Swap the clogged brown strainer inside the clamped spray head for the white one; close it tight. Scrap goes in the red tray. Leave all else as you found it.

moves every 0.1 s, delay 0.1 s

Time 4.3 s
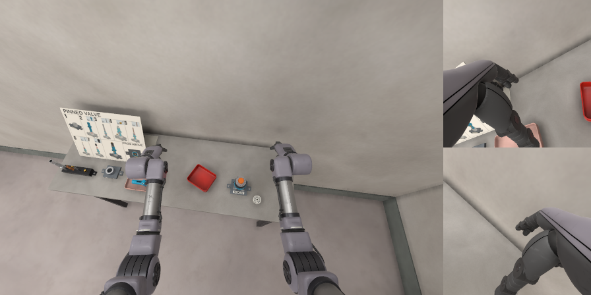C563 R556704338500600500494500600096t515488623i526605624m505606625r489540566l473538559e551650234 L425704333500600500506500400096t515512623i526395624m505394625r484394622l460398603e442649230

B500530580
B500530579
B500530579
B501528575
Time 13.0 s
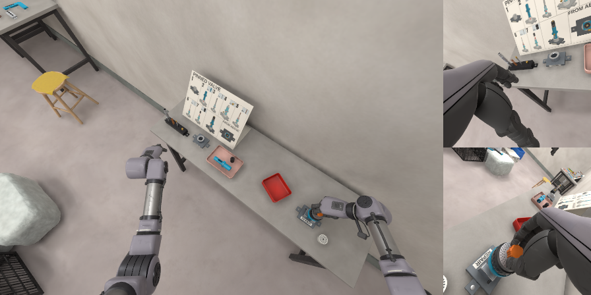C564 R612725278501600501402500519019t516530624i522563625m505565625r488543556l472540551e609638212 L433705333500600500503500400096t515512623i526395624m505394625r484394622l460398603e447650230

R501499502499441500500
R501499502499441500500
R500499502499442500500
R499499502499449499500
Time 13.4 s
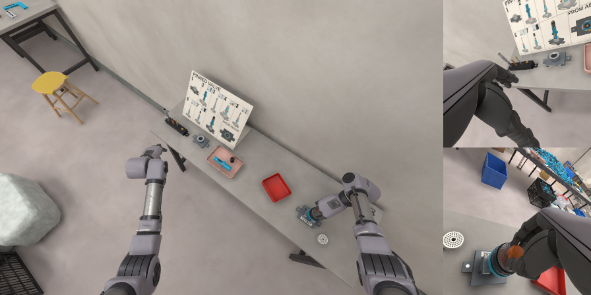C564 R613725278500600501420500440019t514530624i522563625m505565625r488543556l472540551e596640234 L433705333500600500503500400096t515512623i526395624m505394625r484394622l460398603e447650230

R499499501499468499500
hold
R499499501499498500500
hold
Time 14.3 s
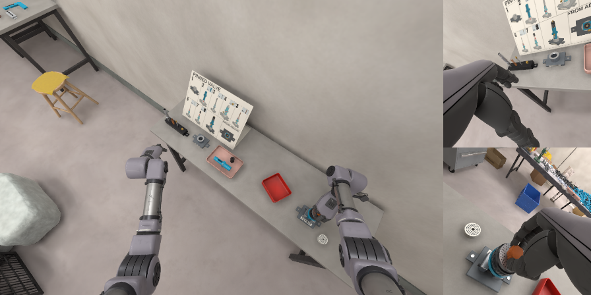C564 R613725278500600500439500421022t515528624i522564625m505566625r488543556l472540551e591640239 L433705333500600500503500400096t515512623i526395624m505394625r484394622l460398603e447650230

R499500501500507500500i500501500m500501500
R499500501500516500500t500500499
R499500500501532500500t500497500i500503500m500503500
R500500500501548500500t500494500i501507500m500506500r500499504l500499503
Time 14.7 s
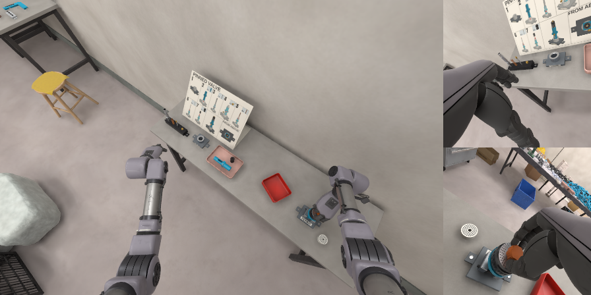C564 R613725278500600500427500432026t515526624i522566625m505568626r488543556l472540551e595640236 L432705333500600500503500400096t515512623i526395624m505394625r484394622l460398603e447650230

R501500499500556500500i501507500m500504499r500499505l500499504
R500499499500559500500t500497500i500504500r500499505l500499504
R499499499501558501500r500499505l500499505
R499500499501559501500i500499500r500499504
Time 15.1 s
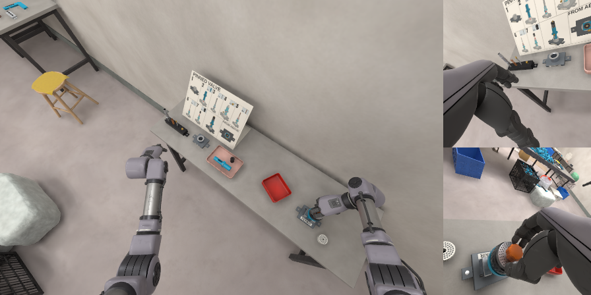C564 R613725279502600499400501492036t514521624i523573625m505572625r488542561l473539554e604639221 L433705333500600500503500400096t515512623i526395624m505394625r484394622l460398603e447650230

R500500500501559501500r500499504l500499504
R499500500501558500500r500499502
R499500500501553500500t501501501m500500501
R499500500502548500500
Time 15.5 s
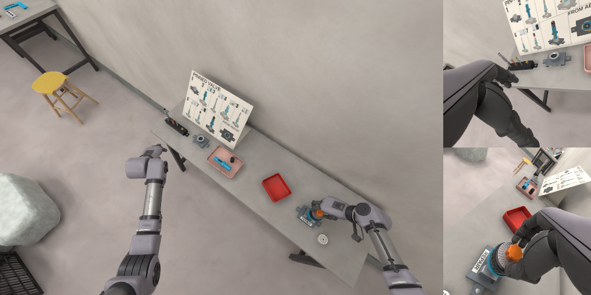C564 R613725278501600498427502568036t514521624i523572625m505572625r489540566l473538559e612636198 L433705333500600500503500400096t515512623i526395624m505394625r484394622l460398603e447650230

R500500501502544499500
R500500501502543499500
R499500501501543499500
R499499501501543499500
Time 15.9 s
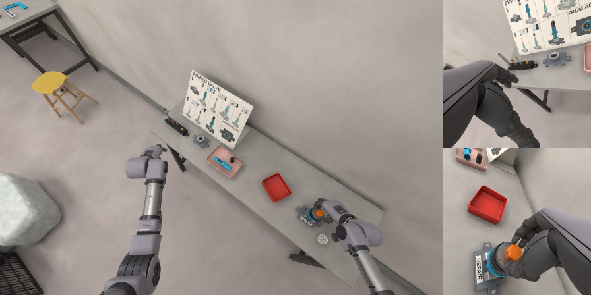C564 R612725279499600499492501600035t515522625i523572625m505572626r489540566l473538560e600641184 L432705333500600500503500400096t515512623i526395624m505394625r484394622l460398603e447650230

R499499502501545499500
R500501501501546499500
R500501501500551499500
R501500501500555498500
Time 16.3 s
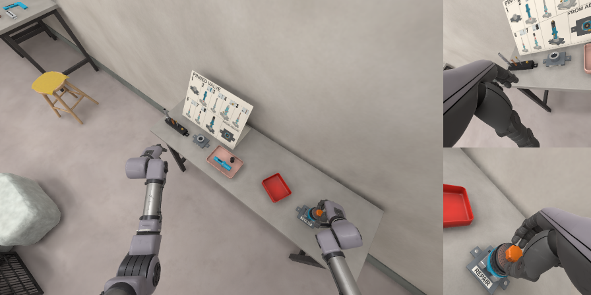C564 R612725279499600499546501589035t515522625i523572625m505572626r489540566l473538560e589646183 L432705333500600500503500400096t515512623i526395624m505394625r484394622l460398603e447650230

R501500502500558498500
R501500501500558498500
R501499501499559499500
R501499500499559499500
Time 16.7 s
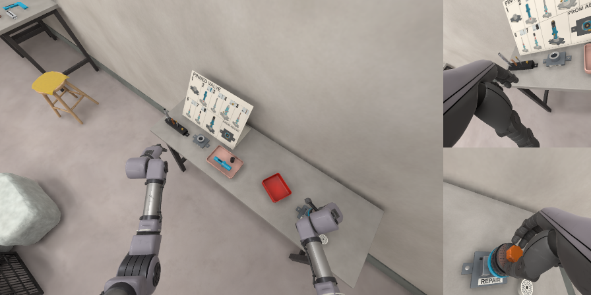C564 R613725279499600501595501530035t515522625i523572625m505572626r489540566l473538560e576652194 L432705333500600500503500400096t515512623i526395624m505394625r484394622l460398603e447650230

R501499500499558499500
R501500499498558499500
R501499500498559500500
R501499500499552500500
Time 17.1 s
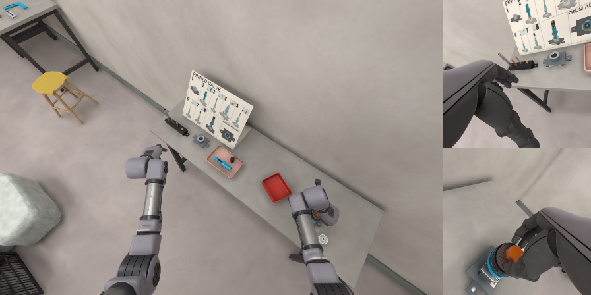C564 R613725279500600501586501449035t515522625i523572625m505572626r489540566l473538560e572653216 L432705333500600500503500400096t515512623i526395624m505394625r484394622l460398603e447650230

R501498500499533500500
R500499499498513500500
hold
hold
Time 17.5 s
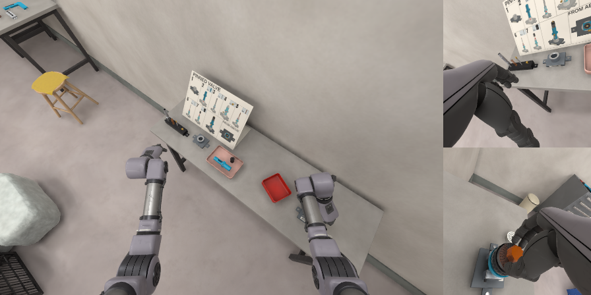C564 R613725279500600500551500414035t515522625i523572625m505572626r489540566l473538560e575649229 L432705333500600500503500400096t515512623i526395624m505394625r484394622l460398603e447650230

R500500500500499500500t500503500i500499501m500497500
R500500500500498500500t500506500i500496501m500494500
Rt500506500i499492500
Rt500506500m500494500
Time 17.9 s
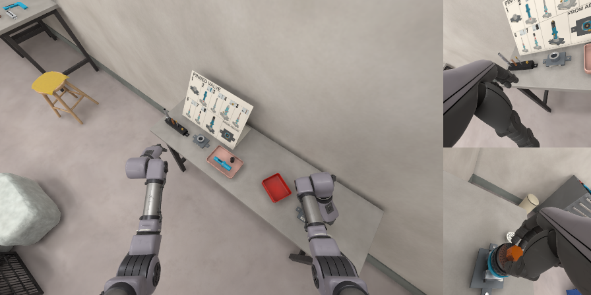C564 R613725279500600500552500415030t515525625i523571626m505569626r489540566l473538560e575650228 L433705333500600500503500400096t515512623i526395624m505394625r484394622l460398603e447650230

Rt500502499i500498499m500499499
R500500499500499500500t500511497i500496499m500495498r500500499l500500499
R500500500500493500500t501521493i499492497m500491496r500500497l500500497
R500500500500484500500t502527490i499488496m500488495
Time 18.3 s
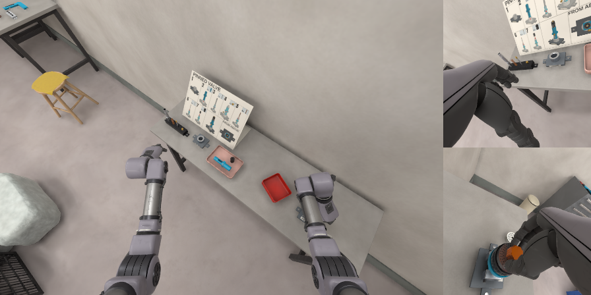C564 R613725279500600500553500415024t515527625i522565625m505566625r489540566l473538559e575650228 L432705333500600500503500400096t515512623i526395624m505394625r484394622l460398603e447650230

R500500500500468500500t502526491r500500497
R500500499500452500500m500488495r500500497l500500498
R500500499500444500500l500500498
R500500499500441500500r500500497l500500498
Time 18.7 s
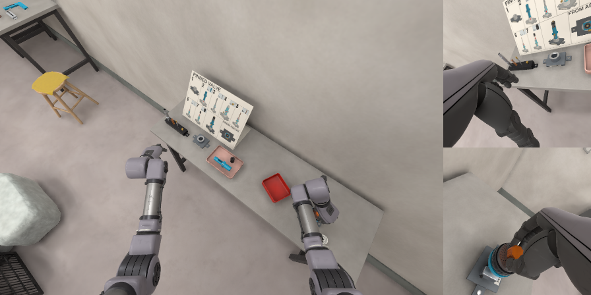C564 R613725279499600500583500444021t515529624i522564624m505565625r489540562l473538556e572652218 L432705333500600500503500400096t515512623i526395624m505394625r484394622l460398603e447650230

R500499499501441500500i499490497l500500498
R500499499501441499500r500501497l500501498
R500499499501442499500
R501499499501442500500r500501498l500501498
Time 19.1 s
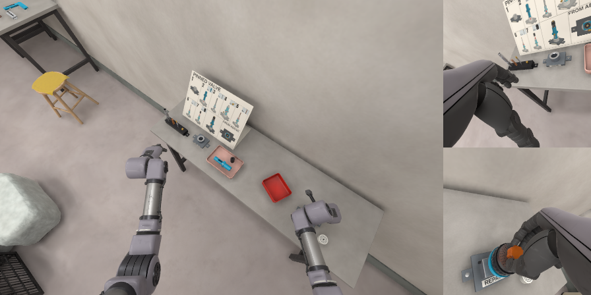C564 R612725279500600499594500533020t515529624i522564624m505565625r488541558l473538553e577652192 L432705333500600500503500400096t515512623i526395624m505394625r484394622l460398603e447650230

R501499499501441501500
R501499499501443500500
R501499499501447500500r500502499l500501499
R502499499501453500500
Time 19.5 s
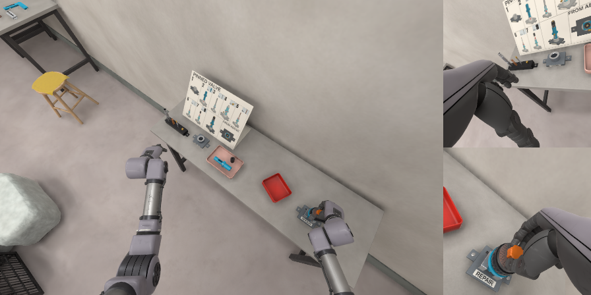C564 R612725279500600499541501591020t516529624i522564624m505565625r488541556l472539552e591645182 L432705333500600500503500400096t515512623i526395624m505394625r484394622l460398603e447650230

R503499500500456500500
R503499500500457500500
R502499500500457500500
R503500500500456501500
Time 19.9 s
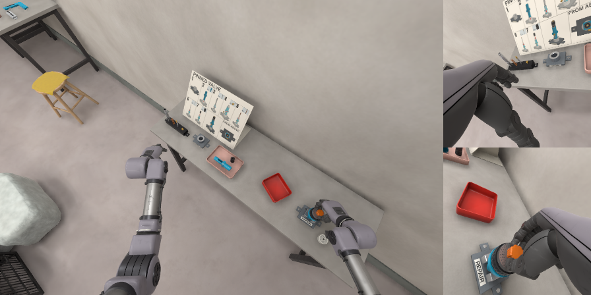C564 R612725278501600499487501599020t516529624i522564625m505565625r488543556l472540551e602640184 L432705333500600500503500400096t515512623i526395624m505394625r484394622l460398603e447650230

R502500501500454501500
R502499501500451501500
R502499501500446501500
R502499502500443501500
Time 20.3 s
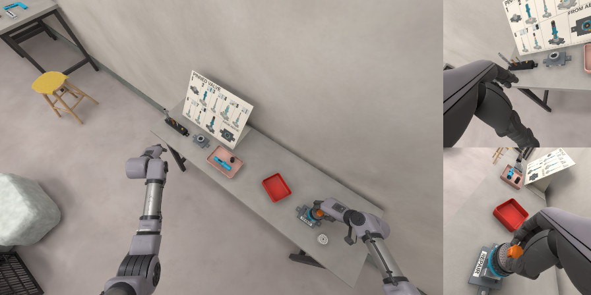C564 R612725278501600500423501564020t516529624i522564625m505565625r488543556l472540551e612636201 L433705333500600500503500400096t515512623i526395624m505394625r484394622l460398603e447650230

R502499502500442501500
R501499502500441500500
R501499502499441500500
R500499502499442500500
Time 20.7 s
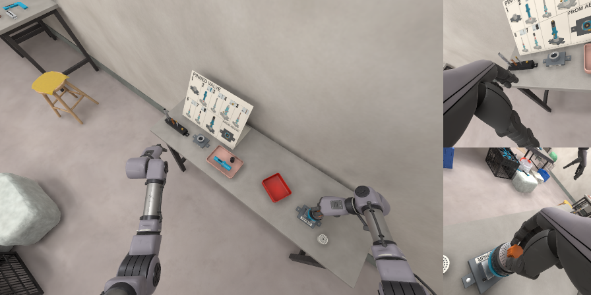C564 R613725278501600501401501487020t516529624i522564625m505565625r488543556l472540551e603639224 L433705333500600500503500400096t515512623i526395624m505394625r484394622l460398603e447650230

R500499502499442500500
R500499502499449500500
R499499502499468500500
hold
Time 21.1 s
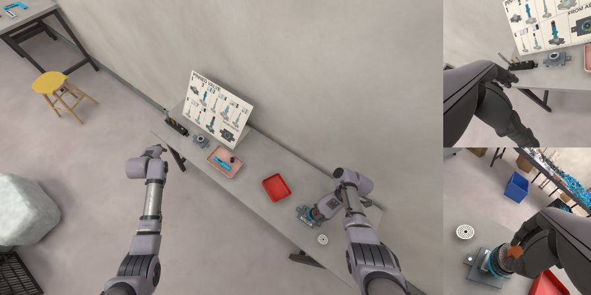C564 R613725278500600501432500427020t516529624i522564625m505565625r488543556l472540551e593640237 L432705333500600500503500400096t515512623i526395624m505394625r484394622l460398603e447650230

hold
hold
Rt500516495i500493498m500492497
R499500500500501500500t500504499i500498499m500498499
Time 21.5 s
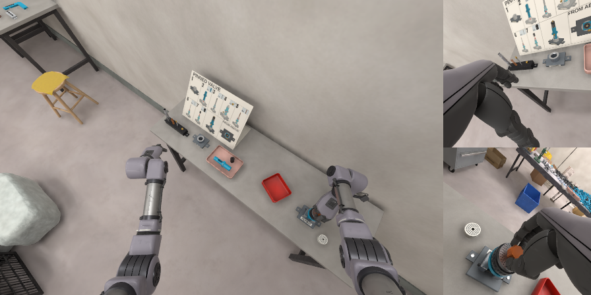C564 R613725278500600500439500420020t516529624i522564625m505565625r488543556l472540551e591640239 L433705333500600500503500400096t515512623i526395624m505394625r484394622l460398603e447650230

Rt500499500i500501500m500501500
R499500501500502500500
R499500501500507500500i500501500m500501500
R499500500500516500500t500500499i500501500m500501500
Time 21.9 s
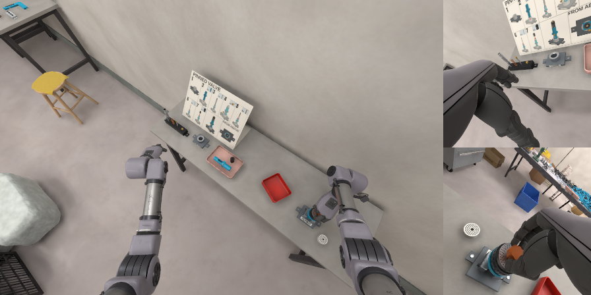C564 R613725278500600500437500422024t516527624i522566625m505567625r488543556l472540551e591640239 L433705333500600500503500400096t515512623i526395624m505394625r484394622l460398603e447650230

R499500499500532500500t500497500i500504500m500504500
R500500499500548500500t499494500i501506500m500504500r500498504l500499503
R501500499500556500500r500497506l501498505
R500499499500557500500t499497500i500502500r500497507l501498506
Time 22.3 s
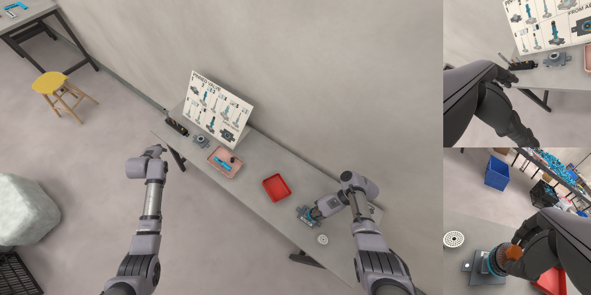C564 R613725278501600499404501473034t515522624i523571625m505571625r488541559l473539554e602639227 L433705333500600500503500400096t515512623i526395624m505394625r484394622l460398603e447650230

R499499500501558501500m500501500r500499506l500499505
R499499500501558501500t500501500r500500504
R500500500501558500500l500500502
R499500500501558500500r500500501
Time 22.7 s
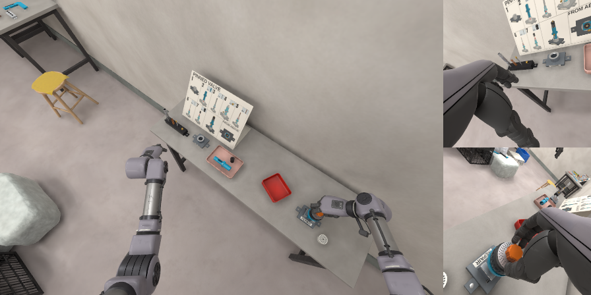C564 R613725279501600498415502553035t515522624i523572625m505572625r489540565l473538559e611636203 L433705333500600500503500400096t515512623i526395624m505394625r484394622l460398603e447650230

R499500500502552500500r500500501
R499500500502547500500
R499500501502545500500
R499500501502543499500
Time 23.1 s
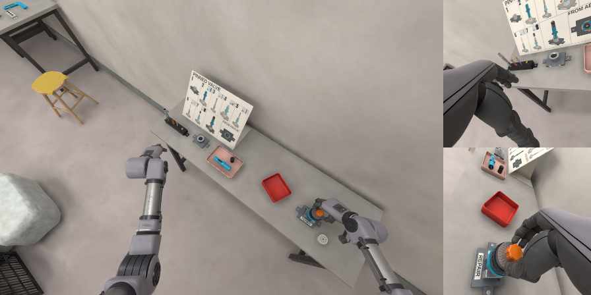C564 R612725278500600498462502593034t515522624i523572625m505572625r489540566l473538559e609636190 L433705333500600500503500400096t515512623i526395624m505394625r484394622l460398603e447650230

R499499501501543499500
R499499501501544499500
R500500502501545499500
R500501501501548499500
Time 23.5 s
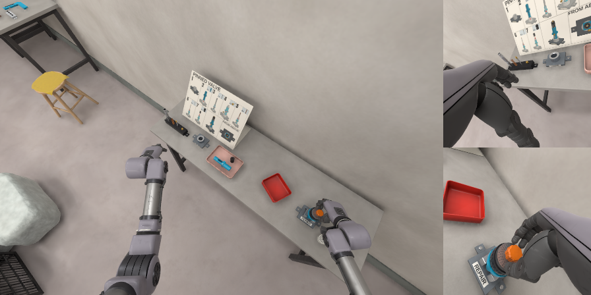C564 R612725279499600499532501595034t515522624i523572625m505572625r489540566l473538559e593644182 L433705333500600500503500400096t515512623i526395624m505394625r484394622l460398603e447650230

R500500501500551498500
R500500501500555498500
R501500502500559499500
R501500502500559499500
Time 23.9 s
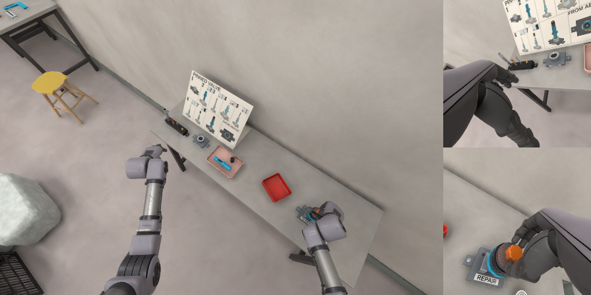C564 R612725279499600500583501556034t515522624i523572625m505572625r489540566l473538559e582649187 L432705333500600500503500400096t515512623i526395624m505394625r484394622l460398603e447650230

R501499501499558499500
R501499500499558499500
R501499500498559499500
R501499500498559499500
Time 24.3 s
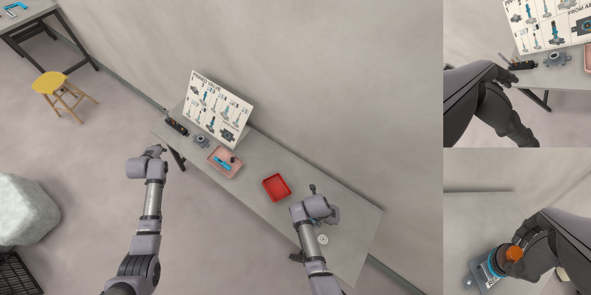C564 R613725279499600501594501467034t515522624i523572625m505572625r489540566l473538559e572653210 L432705333500600500503500400096t515512623i526395624m505394625r484394622l460398603e447650230

R501499500499559499500
R501499499499552499500
R501499499498530500500
R500499500498511501500
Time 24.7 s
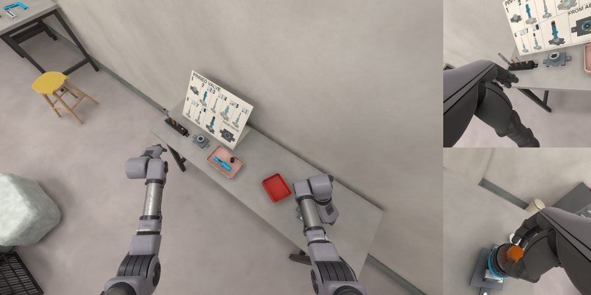C564 R613725279500600501553500415034t515522624i523572625m505572625r489540566l473538559e575650227 L433705333500600500503500400096t515512623i526395624m505394625r484394622l460398603e447650230

hold
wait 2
R500500499
hold
hold
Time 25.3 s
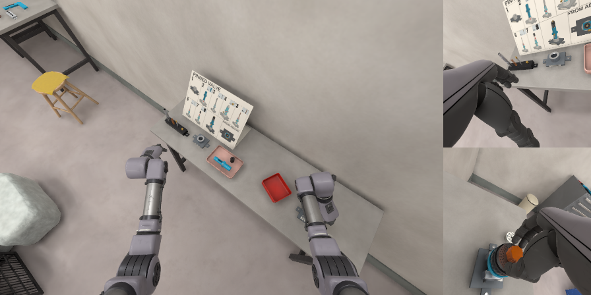C564 R613725279500600500551500414034t515522624i523572625m505572625r489540566l473538559e575649228 L433705333500600500503500400096t515512623i526395624m505394625r484394622l460398603e447650230

R501500500
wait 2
Ri500501500
R500500500500499500500t500504500i500498500m500496500
Rt500507500i499494500m500493500
Rt500504500i499491500m500495500
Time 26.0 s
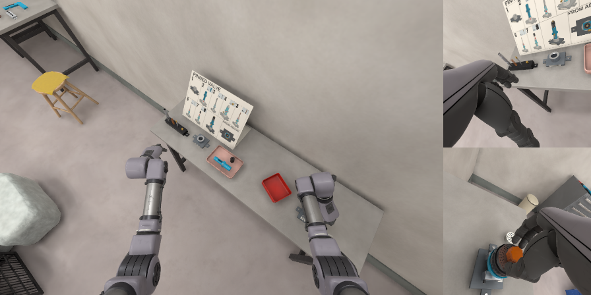C564 R613725279500600499552500414033t515523624i523572625m505571625r489540566l473538559e575649228 L433705333500600500503500400096t515512623i526395624m505394625r484394622l460398603e447650230

Rt500499500i500497500m500495500
R500500500500499500500i500497500m500495500
R500500500500493500500t500505499i500499500m500498499
R499500500500484500500t501516497i500495499m500495498r500500498l500500498
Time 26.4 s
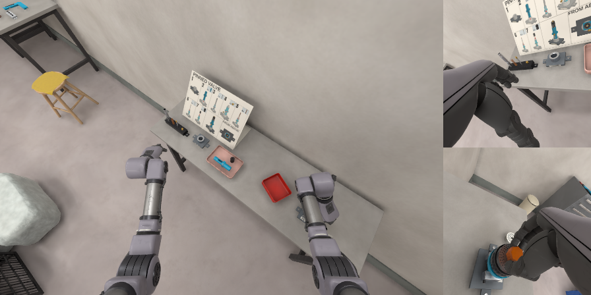C564 R613725279500600499553500415025t515524624i522565625m505565626r489540566l473538559e575650227 L433705333500600500503500400096t515512623i526395624m505394625r484394622l460398603e447650230

R499501501501467500500t502524493i499491497m500491495r500500497
R500501500501452500500t502524492i499490497m500488495l500500497
R500500499500445500500t501524492i499489497m500486495r500500497
R500500499500441499500m500487495r500500497l500500498
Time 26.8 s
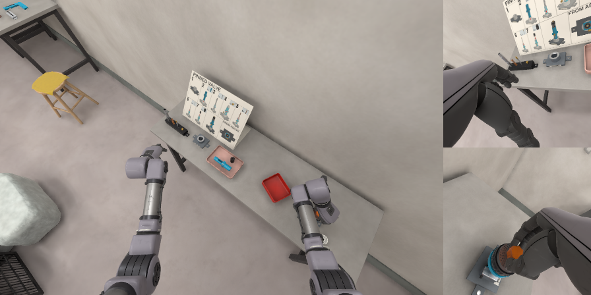C564 R613725279499600500588501453019t516529624i522562624m505564625r489540563l473538557e572653212 L432705333500600500503500400096t515512623i526395624m505394625r484394622l460398603e447650230

R500500499500441499500l500500498
R500500499501441500500r500500497l500500498
R500500498501441500500
R500500498501442500500r500501497l500501498
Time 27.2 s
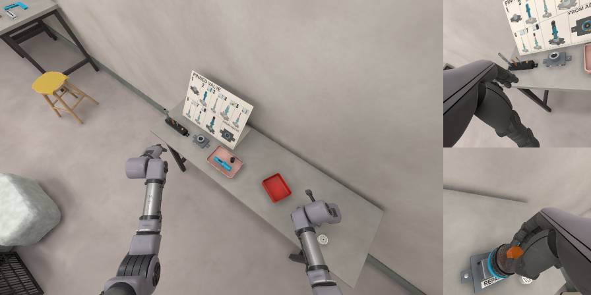C564 R613725280500600499597500523019t516528624i522562625m505564625r489540560l473538554e575653196 L432705333500600500503500400096t515512623i526395624m505394625r484394622l460398603e447650230

R501500498500442500500
R501500498500442500500
R502500498501447500500r500501499l500501498
R502500498501454501500
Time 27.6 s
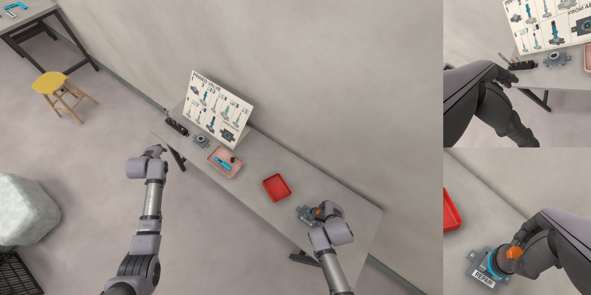C564 R612725279500600499549501587019t516528624i522562625m505564625r488541557l473539553e588647183 L432705333500600500503500400096t515512623i526395624m505394625r484394622l460398603e447650230

R503500498500457501500
R503500499500457500500t500524491r500501499l500501499
R503500499500457500500
R503500499500456500500
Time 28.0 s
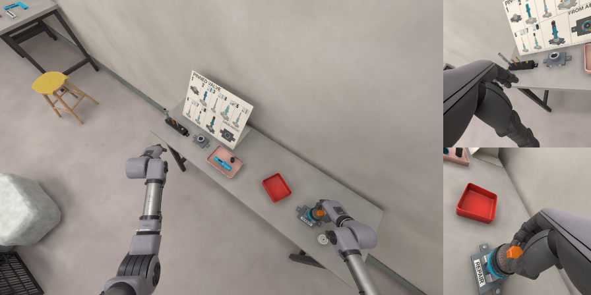C564 R612725279500600499487501599019t516529624i522562625m505564625r488542556l472540551e602640184 L432705333500600500503500400096t515512623i526395624m505394625r484394622l460398603e447650230

R503500500499453500500
R503500500499451501500
R503499500500447501500
R503499501500444501500t498523492i499489496
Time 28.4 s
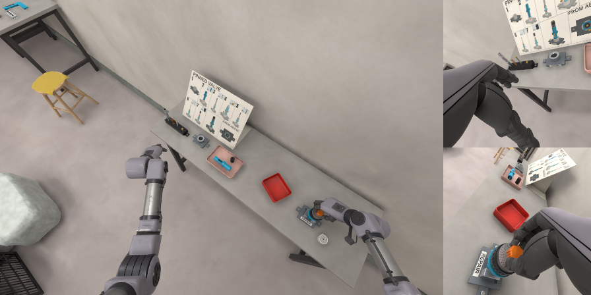C564 R612725278501600499422501563019t517529624i522563625m505564625r488543556l472540550e612636201 L432705333500600500503500400096t515512623i526395624m505394625r484394622l460398603e447650230

R503500501499443501500
R503500502499442500500
R502500502499441500500
R502500502499441500500
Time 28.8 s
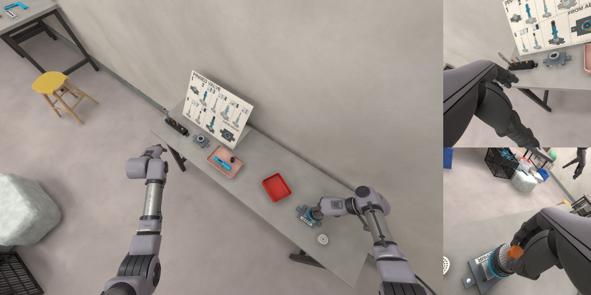C564 R613725278500600501401500487019t515530624i522563625m505565625r488543556l472540550e603639224 L433705333500600500503500400096t515512623i526395624m505394625r484394622l460398603e447650230

R501499502499441500500
R500499502499448500500
R499499502499468499500
hold
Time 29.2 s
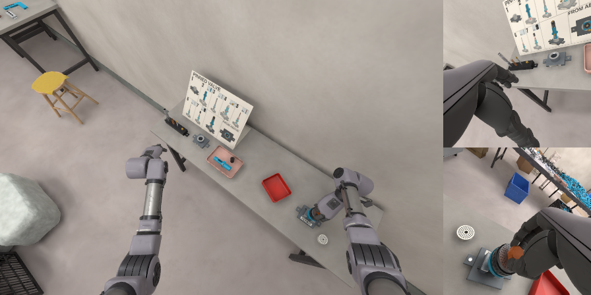C564 R613725278499600500437500423019t514529624i522562624m505565625r488543556l472540550e592640238 L433705333500600500503500400096t515512623i526395624m505394625r484394622l460398603e447650230

hold
Rt502523492
Rt501515496i500493498m500491497
Rt500504499i500498499m500498499
R499500501500501500500t500499500i500501500m500501500
hold
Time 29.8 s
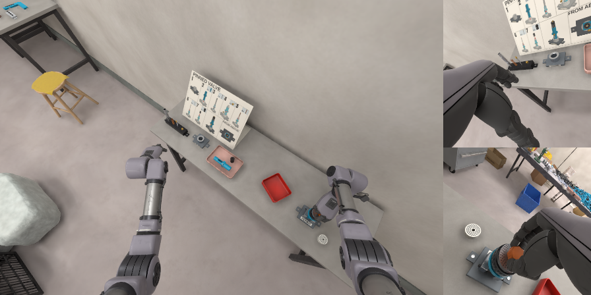C564 R613725278501600500439500420021t514528624i522563625m505566625r488543556l472540550e591640238 L433705333500600500503500400096t515512623i526395624m505394625r484394622l460398603e447650230

R499500501500503500500i500501500m500501500
R499500501500508500500t500499500i500501500m500501500
R499500501500519500500t499497500i500503500m500504500
R500500500501536500500t500494500i501507500m500505500r500499504l500499503
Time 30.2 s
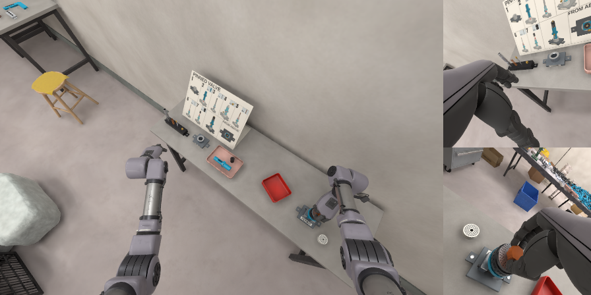C564 R613725278501600500435500424024t514527624i522565625m505568625r488543556l472540550e592640238 L433705333500600500503500400096t515512623i526395624m505394625r484394622l460398603e447650230

R500500499501550500500i501507500r500499505l501497505
R501500498500557501500t501497500i501506500m500501500r500499505l501498506
R500500499500558501500t501500500i500501500r500499505l500499505
R499499500501559501500r500499505l500500504
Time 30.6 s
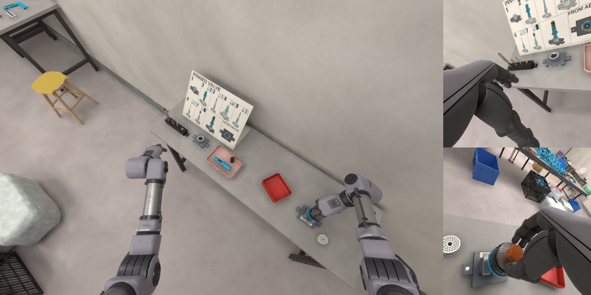C564 R613725278501600499403501476036t514521624i523573625m505572625r488542560l473538555e602639225 L433705333500600500503500400096t515512623i526395624m505394625r484394622l460398603e447650230

R499500500501558501500r500499504
R500500499501559500500
R500500500501556500500l500500501
R499500499502552500500
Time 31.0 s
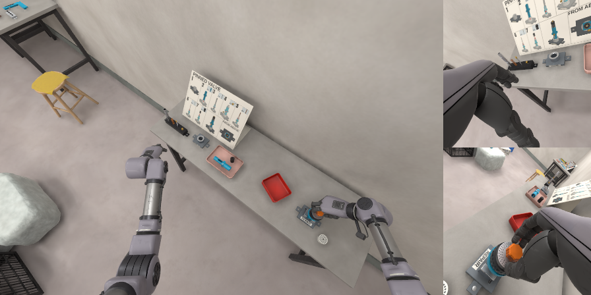C564 R613725279501600498423502564035t515522624i523572625m505572625r489540566l473538559e612635197 L433705333500600500503500400096t515512623i526395624m505394625r484394622l460398603e447649230

R499500500502547500500
R499500501501544499500
R499500501501544499500
R499500501501543499500
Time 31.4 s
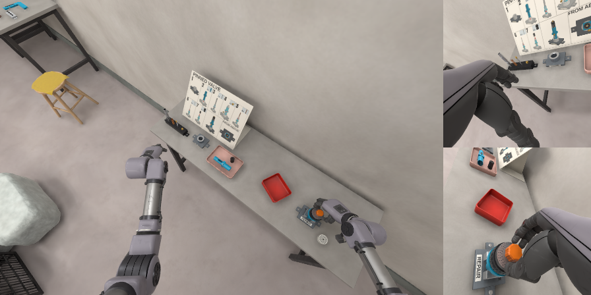C564 R613725279500600498473502596035t515522624i523572625m505572625r489540566l473538560e607638187 L433705333500600500503500400096t515512623i526395624m505394625r484394622l460398603e447650230

R500500501501543499500
R500500501501545499500
R500500500501549498500
R500501501500553498500
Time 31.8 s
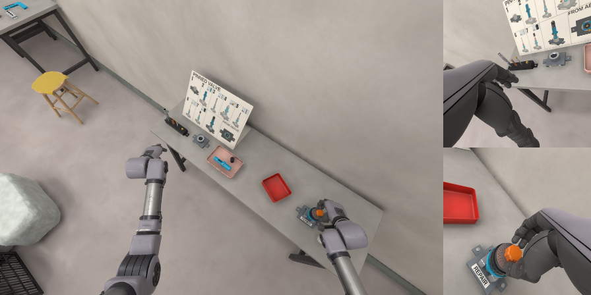C564 R612724279499600499543501590035t515522624i523572625m505572625r489540566l473538560e589646183 L433705333500600500503500400096t515512623i526395624m505394625r484394622l460398603e447650230

R501501501500556498500
R501500501500558499500
R501499500499557499500
R501499500499557499500
